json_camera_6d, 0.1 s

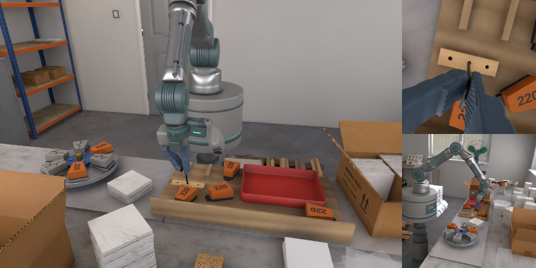R -50 105 870, 10 81 58, 97 7 -25, 4. Base. Camera 1353, -1 -91 -42
{"arm": {"position": [-0.050, 0.105, 0.870], "rotation": [0.243, -0.585, 0.774, 0.965, 0.067, -0.253], "gripper": 0.004}, "base": [0.000, 0.000, 0.000]}

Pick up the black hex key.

{"arm": {"position": [-0.050, 0.106, 0.870], "rotation": [0.244, -0.581, 0.777, 0.965, 0.069, -0.251], "gripper": 0.000}, "base": [0.000, 0.000, 0.000]}
